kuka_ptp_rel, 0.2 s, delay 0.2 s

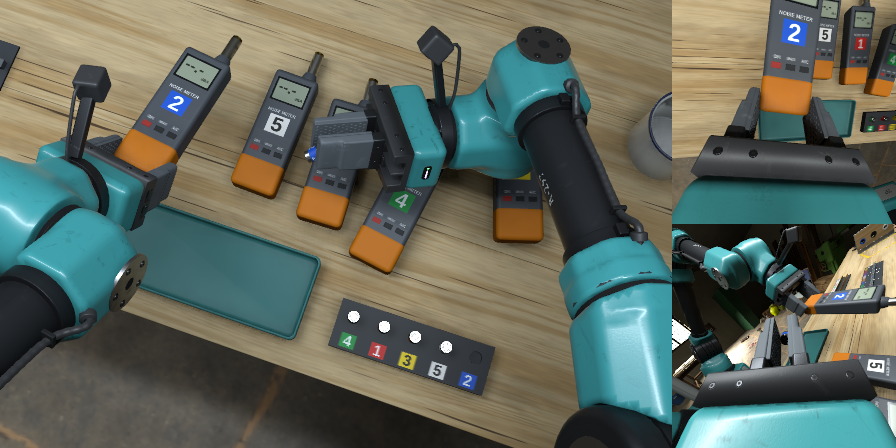R joints -7 64 53 79 94 -89, 723 46 188, -26 95 20, 86 32 -40, 12. L joints -5 30 107 -24 16 0, 689 237 143, 49 -23 -84, -36 -93 5, 55. Camera 491 11 920, 21 2 -98, 11 -99 0

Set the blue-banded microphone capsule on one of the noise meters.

R: GRIP(8.1)
L: PTP_REL {A1 0.31, A2 0.72, A3 0.81, A4 -16.11, A5 1.67, A6 20.57}
L: GRIP(44.8)
